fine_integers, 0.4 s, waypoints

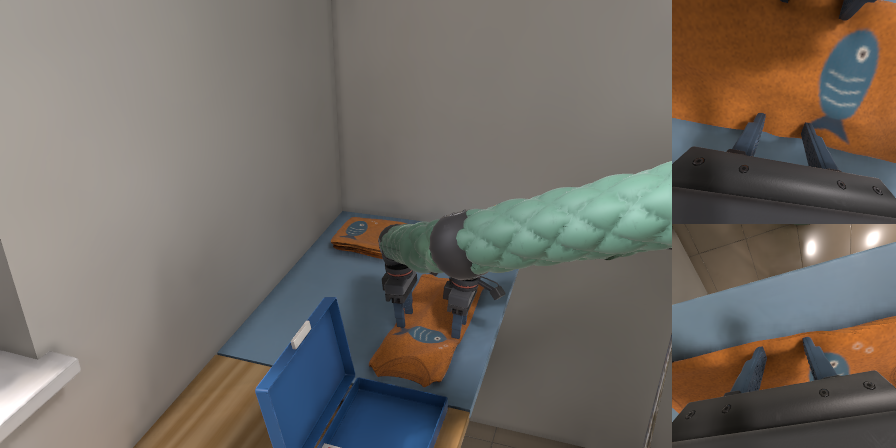R 551 -348 17, 7 -1 -100, 15 99 0, 52. L 689 -370 17, -9 2 -100, 15 99 0, 51. Base. Camera 448 1051 1008, 25 -86 -45, -97 -25 -5
55098,-34806,1747,2323,30604,-62,5182,68871,-37006,1693,-2306,-30433,-147,5148,0,0,0

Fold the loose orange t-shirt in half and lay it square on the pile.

55126,-34792,1450,2322,30615,-60,4881,68864,-36960,1465,-2298,-30425,-160,4846,13,-6,-1
